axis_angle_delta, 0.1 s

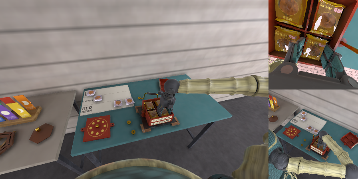R 532 -300 96, 0 0 -100, 5 -100 0, 61. Base. Head -10 41. Camera 133 -16 694, 74 -13 -66, -17 -98 0

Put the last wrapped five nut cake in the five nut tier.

position: 0.0 0.0 0.3; rotation: -1.00 -0.07 0.00 4.1; gripper: 6.1
base: 0.0 0.0 0.0
head: 0.1 0.0
